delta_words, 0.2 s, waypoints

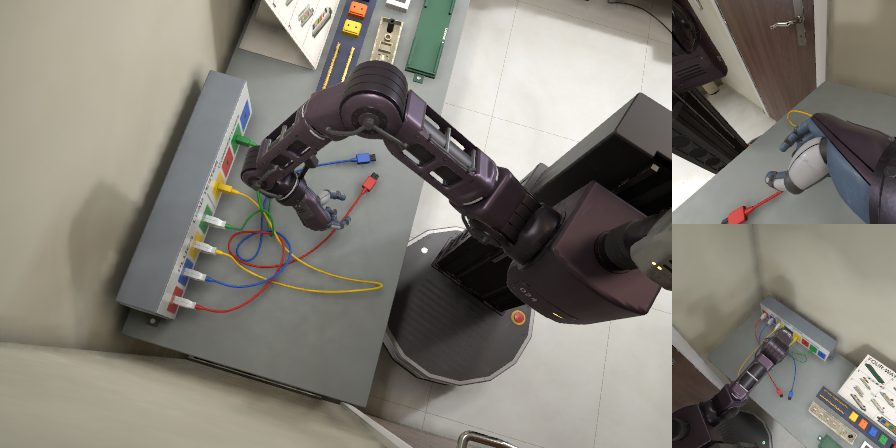R 78 977 309, 70 63 34, 24 24 -94, 19, tips 13 17 105, 13 61 105, 5 36 63, -8 34 55, -18 33 50. Base. Camera 1915, 6 96 27, 100 -6 0

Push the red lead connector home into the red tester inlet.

R right 14 down 11 away 15 tipnear 2 ccw 16 tipright 1 open 1t500500500i500501500m500500501l500500501 B500500500
